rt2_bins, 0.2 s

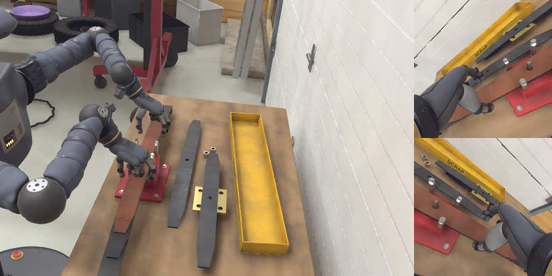R 489 -16 124, 2 4 -100, 100 2 2, 62, tips 15 8 124, 24 85 125, 6 85 125, -10 40 66, -22 39 59. L 483 236 122, 2 -4 -100, -100 -2 -2, 62, tips 15 -8 125, 24 -85 125, 7 -85 126, -10 -40 66, -21 -39 60. Base. Camera 731 -984 892, -4 85 -53, 99 10 8

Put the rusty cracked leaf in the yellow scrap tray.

0 128 128 117 128 128 128 91 128 128 128 128 128 128 128 128 128 128 128 128 128 128 128 128 128 117 128 128 128 90 128 128 128 128 128 128 128 128 128 128 128 128 128 128 128 128 128 128
